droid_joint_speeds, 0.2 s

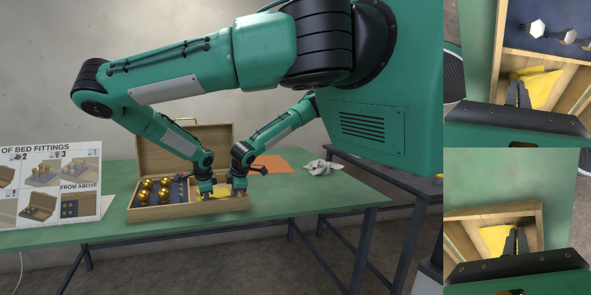R joints 70 -9 -114 77 54 -67 26, 499 174 40, 31 3 -95, -93 24 -29, 4. L joints 78 52 -124 105 52 -38 -28, 524 279 42, 26 -16 -95, 94 -19 29, 3. Torso joints 779. Base. Camera -208 524 494, 88 -37 -30, -40 -92 -2

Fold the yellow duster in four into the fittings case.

[0.00, 0.00, 0.00, 0.00, 0.00, 0.00, 0.00, 0.99, 0.02, -0.02, -0.02, -0.02, 0.12, 0.00, -0.08, 0.95, 0.000, 0.000, 0.000, 0.00]
